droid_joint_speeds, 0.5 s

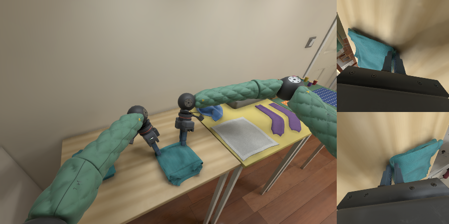R joints 105 37 -104 97 -52 75 -19, 753 -63 860, -29 36 -89, -89 24 39, 9. L joints 110 28 -114 87 -45 86 -53, 785 69 860, -43 -16 -89, 89 -24 -39, 8. Torso joints 449. Base. Camera 384 352 1464, 61 -52 -60, -65 -76 1

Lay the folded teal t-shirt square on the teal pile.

[0.03, 0.01, 0.01, 0.03, -0.01, 0.01, 0.03, 0.92, 0.03, 0.02, 0.02, 0.03, -0.01, 0.00, 0.02, 0.95, 0.000, 0.000, 0.000, 0.000]
